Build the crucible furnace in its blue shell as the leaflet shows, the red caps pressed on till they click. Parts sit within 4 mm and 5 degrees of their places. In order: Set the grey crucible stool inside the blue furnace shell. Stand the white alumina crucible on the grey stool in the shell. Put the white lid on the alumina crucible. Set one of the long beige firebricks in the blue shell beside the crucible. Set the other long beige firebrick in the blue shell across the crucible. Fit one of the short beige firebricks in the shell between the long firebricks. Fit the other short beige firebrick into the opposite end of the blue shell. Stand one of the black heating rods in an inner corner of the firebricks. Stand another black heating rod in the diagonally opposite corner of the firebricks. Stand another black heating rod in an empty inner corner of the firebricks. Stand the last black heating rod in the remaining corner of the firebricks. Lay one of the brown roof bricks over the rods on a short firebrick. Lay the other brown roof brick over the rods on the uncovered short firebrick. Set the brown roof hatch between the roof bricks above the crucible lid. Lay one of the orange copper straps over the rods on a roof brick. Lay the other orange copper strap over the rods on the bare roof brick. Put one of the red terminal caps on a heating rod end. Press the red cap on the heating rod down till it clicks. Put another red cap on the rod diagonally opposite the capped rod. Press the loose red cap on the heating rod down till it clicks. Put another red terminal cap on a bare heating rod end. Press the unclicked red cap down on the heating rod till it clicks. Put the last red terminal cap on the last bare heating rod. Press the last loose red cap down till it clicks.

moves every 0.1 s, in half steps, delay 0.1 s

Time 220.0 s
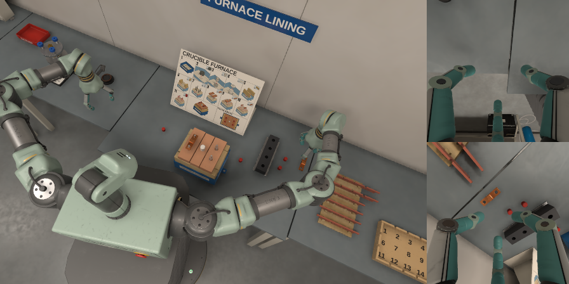C563 R622758370499600500401499513056t500464647i531518647m469518647e592694306 L387752425500600500599500511090t500554647i546473647m454473647e342682371

R514596498499546498500
R507584497499538498500
R503564496500526500500
R499536498502516499500
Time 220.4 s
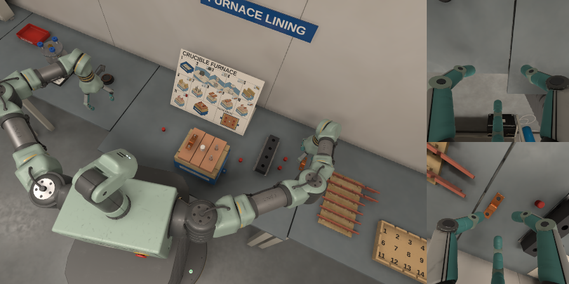C563 R625774370500600499407500538056t500464647i531518647m469518647e590701310 L387752425500600500599500511090t500554647i546473647m454473647e342682371

hold
hold
hold
R498496496
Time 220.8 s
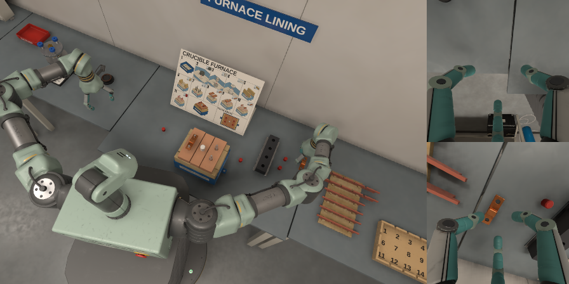C563 R625779370500600500410500544056t500464647i531518647m469518647e590704311 L387752425500600500599500511090t500554647i546473647m454473647e342682371

Rt500496500i495497500m504497500
Ri494496502m506496502
Rt500497500i493496502m506496502
Ri493496502m507496502
Ri493496501m507496501
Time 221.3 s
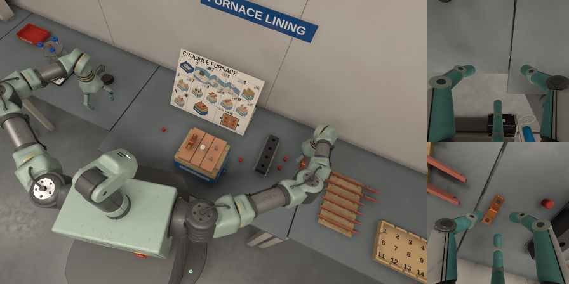C563 R625779370500600500410500544051t500461647i527515648m474515648e590704310 L387752425500600500599500511090t500554647i546473647m454473647e342682371

Ri492496501m508496501
Ri491495499m509495499
Ri490494498m510494498
Ri489494497m511494497
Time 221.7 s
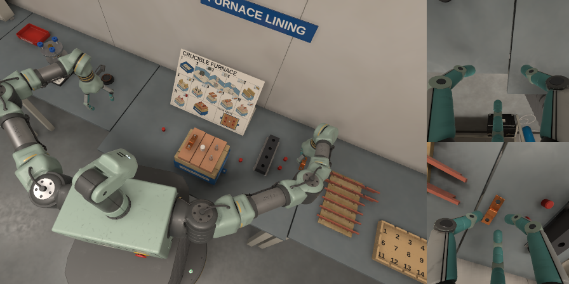C563 R625779370500600500410500544038t500461647i518511650m482511650e590704310 L387752425500600500599500511090t500554647i546473647m454473647e342682371

Ri492495498m508495498
hold
hold
hold
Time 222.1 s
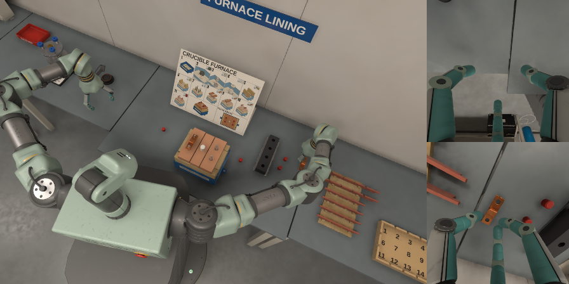C563 R625779370500600500410500544022t500461647i508504647m492504647e590704310 L387752425500600500599500511090t500554647i546473647m454473647e342682371

hold
hold
R496496500
R493494499
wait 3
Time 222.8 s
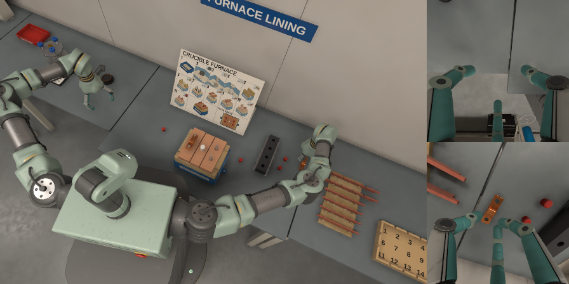C563 R625779370500600500410500544022t500461647i508504647m493504647e590704310 L387752425500600500599500511090t500554647i546473647m454473647e342682371

R497512499
R496526500
R496540500
R496544500
R497538499
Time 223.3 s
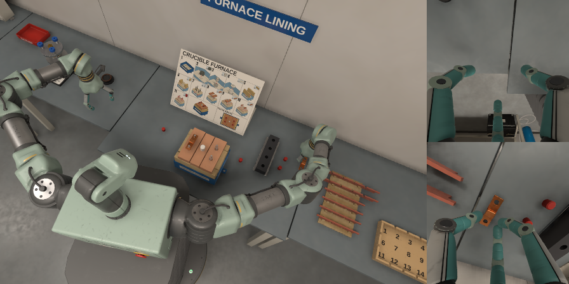C563 R625782370500600500410500544022t500461647i508504647m493504647e589706311 L387752425500600500599500511090t500554647i546473647m454473647e342682371

R496530497
R496518497
hold
hold
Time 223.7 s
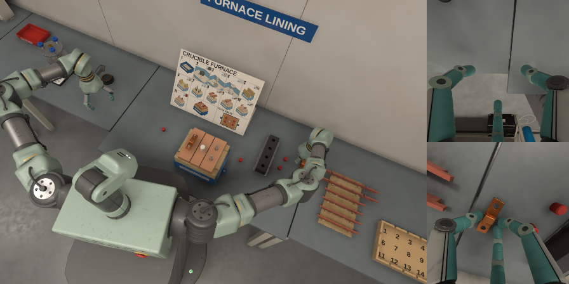C563 R624788370500600500410500544022t500461647i508504647m493504647e588709313 L387752425500600500599500511090t500554647i546473647m454473647e342682371

hold
hold
Rt500513500
hold
Rt500514500
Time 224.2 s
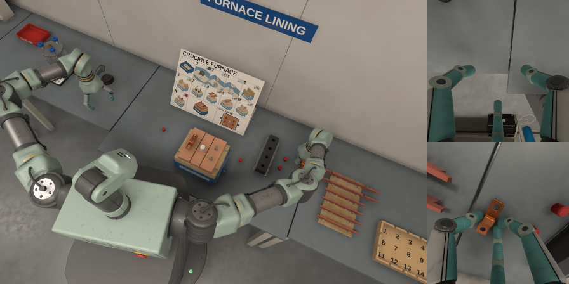C563 R624789370500600500410500544020t500463647i508504647m493504647e588709313 L387752425500600500599500511090t500554647i546473647m454473647e342682371

Rt500511499i499500499
Rt500513497i498498498m501498498
Rt500513495i498496497m502496497
Rt500513494i498493497m502493496
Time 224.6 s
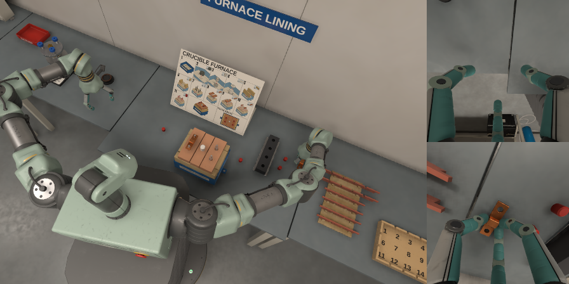C563 R624788370500600500410500544016t500473648i507507647m492507648e588709313 L386752425500600500599500511090t500554647i546473647m454473647e342682371

Rt500512493i497490496m503490496
Rt500510493i497487496m503487496
hold
hold
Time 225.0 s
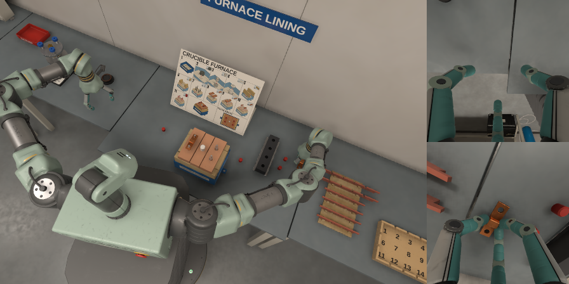C563 R624789370500600500410500544015t500473646i507506646m492506646e588709313 L387752425500600500599500511090t500554647i546473647m454473647e342682371

hold
hold
R499476498500498500500
R496458497500494500500
R490436498500482500500
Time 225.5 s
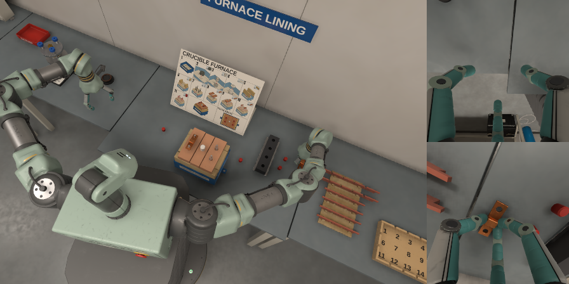C563 R624788370500600500410500544014t500471645i507504646m493504646e588709313 L387752425500600500599500511090t500554647i546473647m454473647e342682371

R480426496500470500500
R469422495500460500500
R459424493500454500500
R450432493500452500500
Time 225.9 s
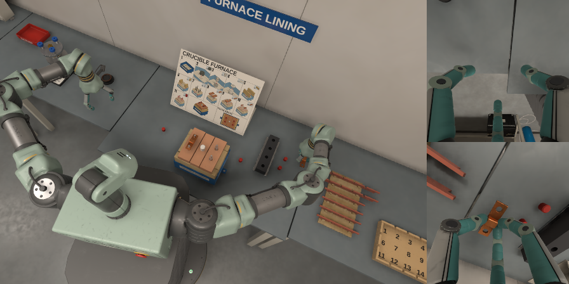C563 R623778370500600500405500532014t500471645i507504646m493503646e591703309 L387752425500600500599500511090t500554647i546473647m454473647e342682371

R446440493500450500500
R444448494500450500500
R443456492500450500500
R441460493500448500500
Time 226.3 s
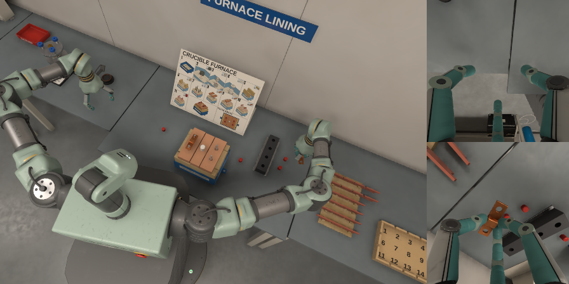C563 R615769369500600500400500506014t500471645i507504646m493503646e593698303 L387752425500600500599500511090t500554647i546473647m454473647e342682371

R441464493500448500500
R441468493500450500500
R441472493500450500500
R444474494500450500500
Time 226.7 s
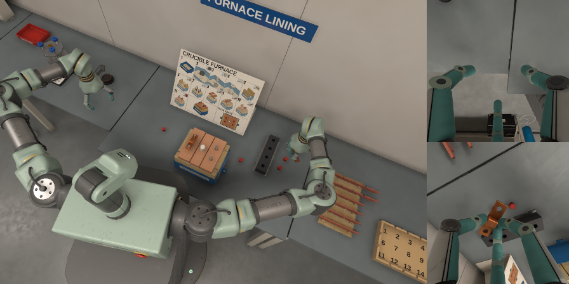C563 R606763369500600500403500477014t500471645i507504646m493503646e594695299 L387752425500600500599500511090t500554647i546473647m454473647e342682371

R442476494500450500500
R444476494500450500500e501486502
R444478494500450500500e502484504
R445480491498450501500
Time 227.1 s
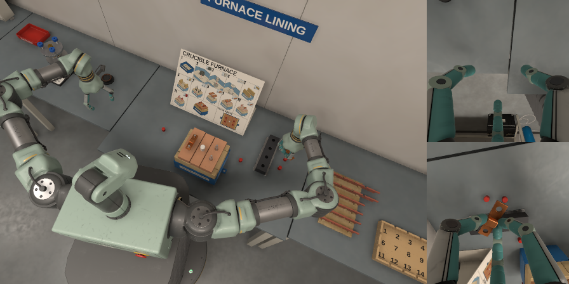C563 R597760368500600500412501452014t500471645i507504646m493503646e594694297 L387752425500600500599500511090t500554647i546473647m454473647e342682371

R444480494500450500500
R444480494500450500500
R446482493500450500500
R446482493501450502500
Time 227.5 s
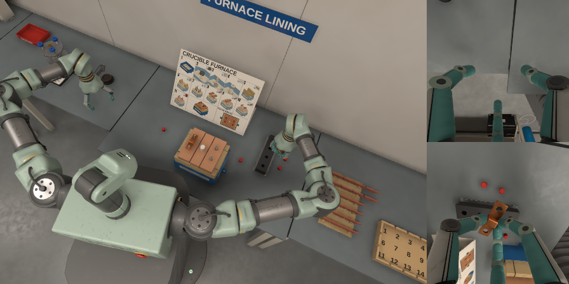C563 R588757367500600500429500430014t500471645i507504646m493503646e594692297 L386752425500600500599500511090t500554647i546473647m454473647e342682371

R446482493501450502500
R446482493501450502500
R446482493500450500500
R446482495500450500500
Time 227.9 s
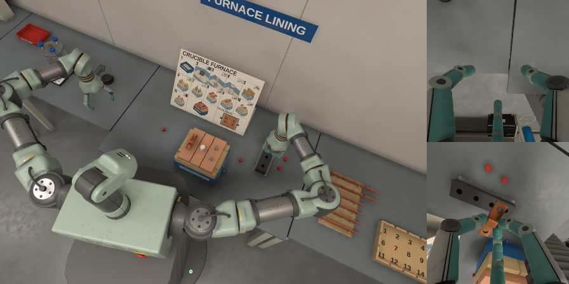C563 R580755366500600500451500413014t500471645i507504646m493503646e594691297 L386752425500600500599500511090t500554647i546473647m454473647e342682371

R446482495500450500500
R446482495500448500500
R446482493500448500500
R446482493500450500500
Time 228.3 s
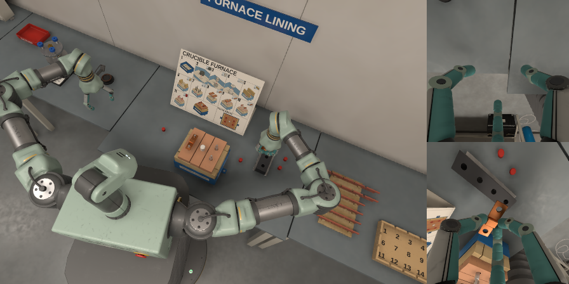C563 R571753366500600500477500403014t500471645i507504646m493503646e594690299 L386752425500600500599500511090t500554647i546473647m454473647e342682371

R446482493500450500500
R444482494500450500500
R443482492500450500500
R443480492500450500500
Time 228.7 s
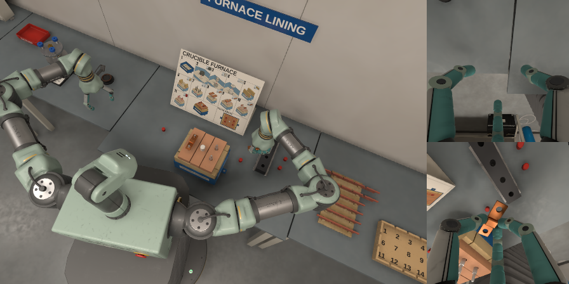C563 R563750365500600500505500400014t500471645i507504646m493503646e593689301 L386752425500600500599500511090t500554647i546473647m454473647e342682371

R443480492500450500500
R441480493500450500500
R441482493501450502500
R439482494501450502500
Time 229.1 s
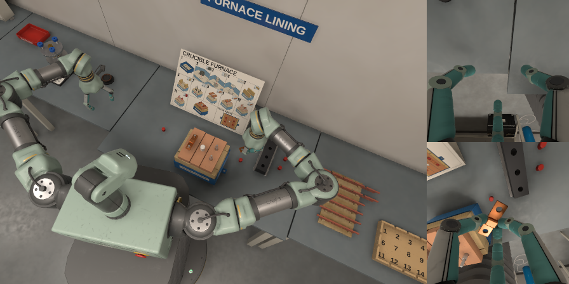C563 R554748364500600500532500405014t500471645i507504646m493503646e592687305 L386752425500600500599500511090t500554647i546473647m454473647e342682371

R439480494501450502500
R437480493500450500500e481480544
R434480492500450500500e481478544
R431480491500450500500
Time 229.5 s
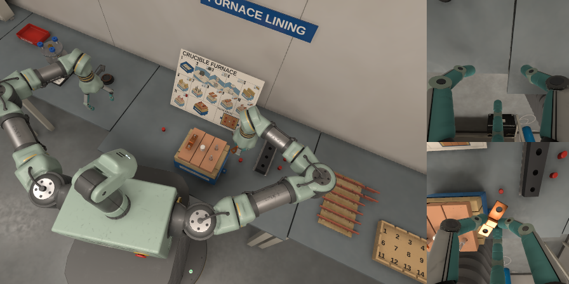C563 R544745363500600500557501418014t500471645i507504646m493503646e591685310 L386752425500600500599500511090t500554647i546473647m454473647e342682371

R429480490500450500500
R427480491500452500500
R427482491500454500500
R435484493500460500500
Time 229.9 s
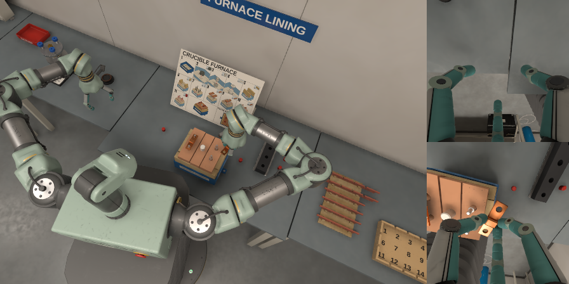C563 R533742362500600500577500437014t500471645i507504646m493503646e587682317 L386752425500600500599500511090t500554647i546473647m454473647e342682371

R444488494501468502500
R455494495501476502500
R464498495501482502500
R478500495500488500500
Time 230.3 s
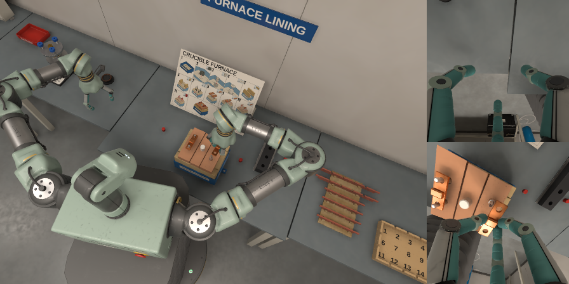C563 R524741362500600500588500453014t500471645i507504646m493503646e583680324 L386752425500600500599500511090t500554647i546473647m454473647e342682371

hold
R496498497
hold
hold
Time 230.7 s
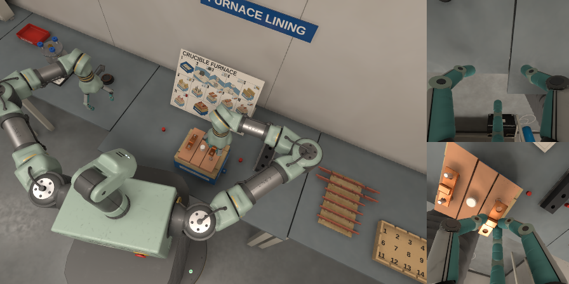C563 R521741361500600500591500458014t500471645i507504646m493503646e582680327 L386752425500600500599500511090t500554647i546473647m454473647e342682371

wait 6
R503498496
hold
hold
hold
hold
R499504498499500498500
R499510498497500495500
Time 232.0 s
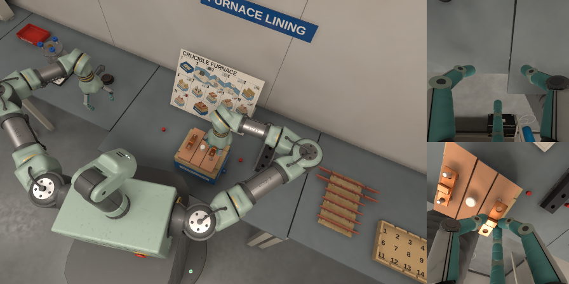C563 R521741361500600500591500458014t500471645i507504646m493503646e582680326 L386752425500600500599500511090t500554647i546473647m454473647e342682371

R499514498497500493500
R499516498497500493500
R499516498497500495500
R499518498
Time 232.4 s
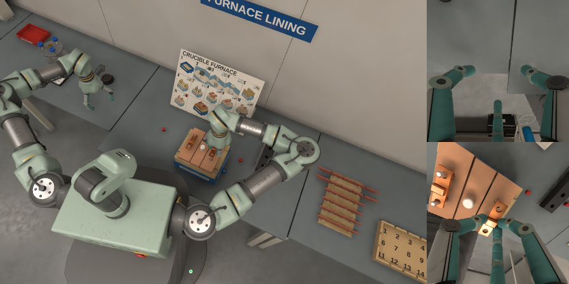C563 R521744361503600498591496458014t500471645i507504646m493503646e581680329 L386752425500600500599500511090t500554647i546473647m454473647e342682371

R499518498
R499520498
R501522497
R501524497
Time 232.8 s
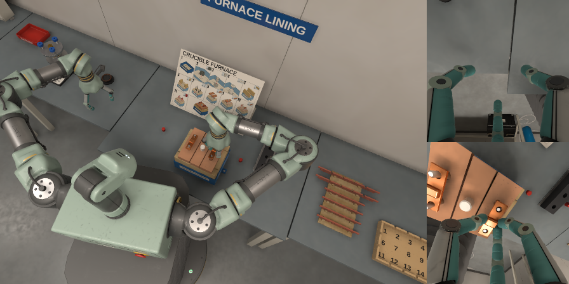C563 R521747361504600498591495458014t500471645i507504646m493503646e580682330 L386752425500600500599500511090t500554647i546473647m454473647e342682371

R501518497
hold
hold
hold
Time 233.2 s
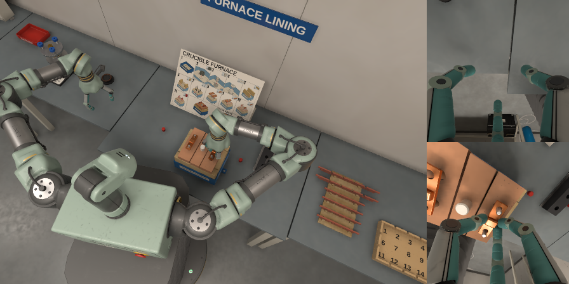C563 R521750361504600498591495458014t500471645i507504646m493503646e580684330 L386752425500600500599500511090t500554647i546473647m454473647e342682371

Rt500502501i500501500m501500500
R499496498t500501500i500501500m501500500
R501480497t500499500i501500500m499500500
R504460498t500498499i502500500m498500500
R524440504500506500500t500497499i503500499m496501499
R549430510500512500500t500497500i504502500m496502500
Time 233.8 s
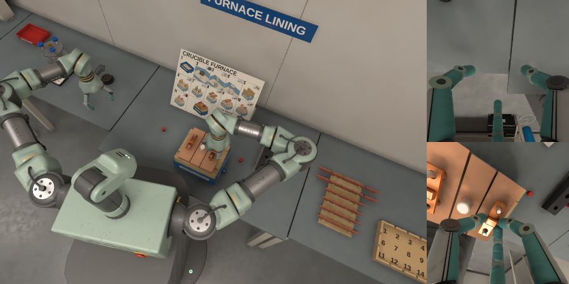C563 R521748361504600498591495458018t500468646i508505647m492505647e580682330 L386752425500600500599500511090t500554647i546473647m454473647e342682371

R583442520501520502500t500488501i517510500m482510500
R606462527501524502500t500488501i521513501m479512501
R616500529502530504500t500493500
R613534528502534504500t500500501m490506500
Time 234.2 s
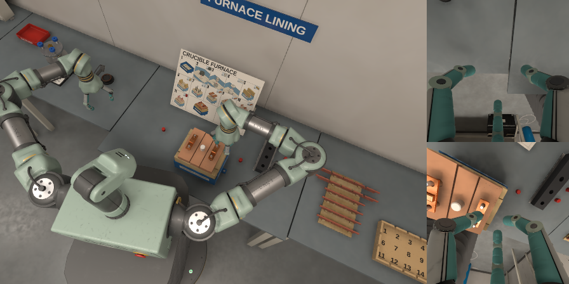C563 R531739364503600498587496450044t500459646i521512647m479512647e585678322 L386752425500600500599500511090t500554647i546473647m454473647e342682371

R595572523501536502500t500504500
R575598517503536501500t500506500
R552616511503536501500t500506500
R534626506503534501500
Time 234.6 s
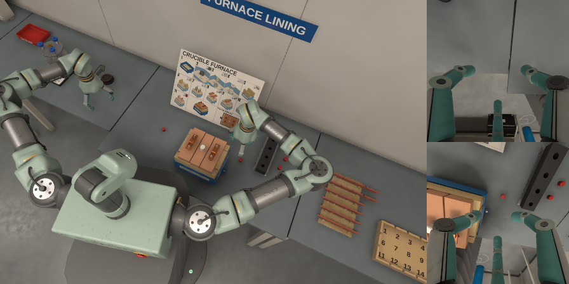C563 R547747369501600498576498435058t500460647i531518647m469517647e589684314 L386752425500600500599500511090t500554647i546473647m454473647e342682371

R521626503503532501500
R513620500503526501500
R506600499503520501500
R504576498503514501500
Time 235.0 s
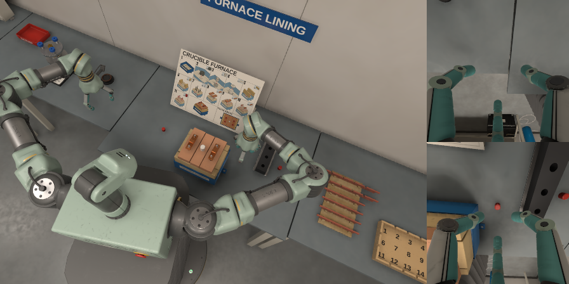C563 R552768370500600499563499422056t500464647i531518647m469518647e590694313 L386752425500600500599500511090t500554647i546473647m454473647e342682371

R499546498
hold
hold
hold
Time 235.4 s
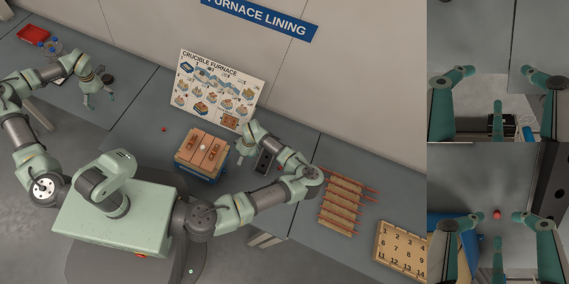C563 R553778370500600499558500419056t500464647i531518647m469518647e589699313 L386752425500600500599500511090t500554647i546473647m454473647e342682371

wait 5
R498510496t500509500i492495500m508496500
R498526496502502499500t500513500i489493500m511494500e495510509
R496540497m511494500e494512512
R496544497t500506498i492495497m508496497e492518515
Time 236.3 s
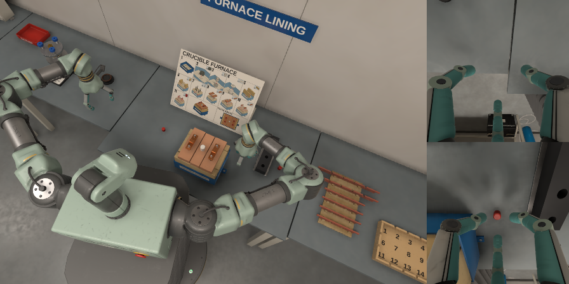C563 R552779370500600500558500418043t500471647i526515647m474515647e589700313 L386752425500600500599500511090t500554647i546473647m454473647e342682371

R497538499t500502500i497499500m503499500
R499532498i499500500m501500500
hold
R499508498
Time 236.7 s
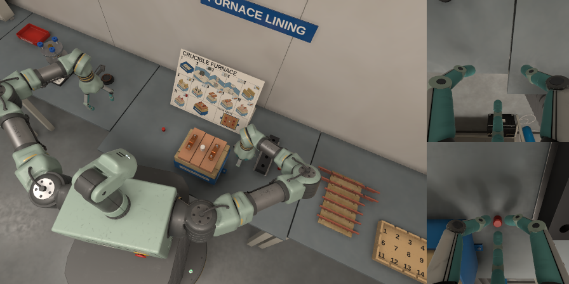C563 R552786370500600500557500418029t500477647i519511647m480512646e589702314 L386752425500600500599500511090t500554647i546473647m454473647e342682371

hold
hold
hold
Rt500505500i496498500m503498500
Rt500506500i496497500m504498500
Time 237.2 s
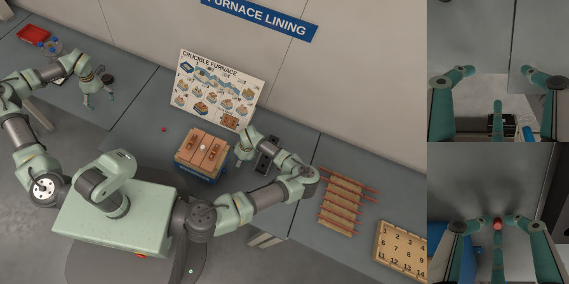C563 R552788370500600500557500418029t500477647i519511647m480512646e588703315 L386752425500600500599500511090t500554647i546473647m454473647e342682371

Rt500506500i496497500m504498500
Rt500506500i495497500m504497500
Rt500506500i495498500m504497500
Rt500506500i495497500m504497500
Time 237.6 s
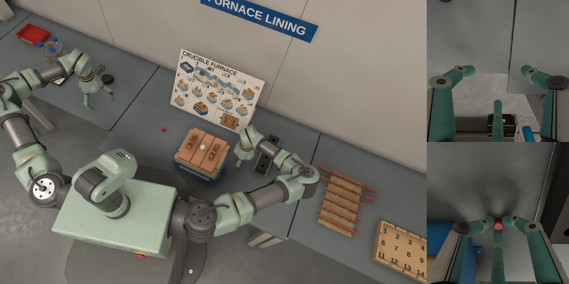C563 R552788370500600500557500418018t500484647i515508647m484509646e588703315 L386752425500600500599500511090t500554647i546473647m454473647e342682371

Rt500502499i498499499m501499499
Rt500509495i488493493m511494494
Rt500516490i479487485m521488486
Rt500521487i474484480m526485481
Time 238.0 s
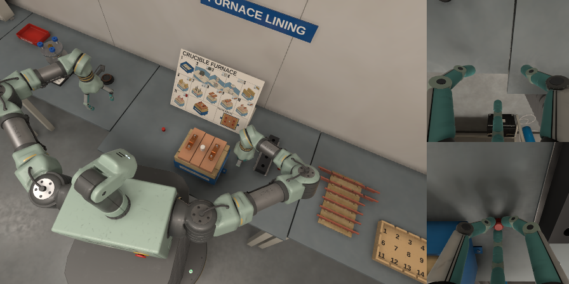C563 R552788370500600500557500418014t500487647i513508647m486508647e588703315 L386752425500600500599500511090t500554647i546473647m454473647e342682371

hold
Ri474486482m525486483
R499494498
R499478498
